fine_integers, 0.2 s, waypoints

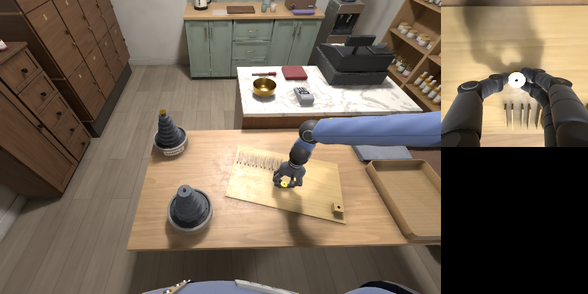R 636 -325 835, 1 0 -100, 31 95 0, 19, tips 0 -20 176, 15 21 177, -15 22 178. Base. Head 0 50. Camera 134 -8 1727, 64 0 -77, 0 -100 0
63593,-32520,83505,4934,30954,15,1929,0,-2027,17634,1517,2118,17719,-1517,2186,17767,0,0,0,14,8717

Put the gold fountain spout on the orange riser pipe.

63591,-32516,83998,4934,30954,15,485,0,-1269,17379,1517,1699,17609,-1517,1642,17633,4,0,-1,16,8717
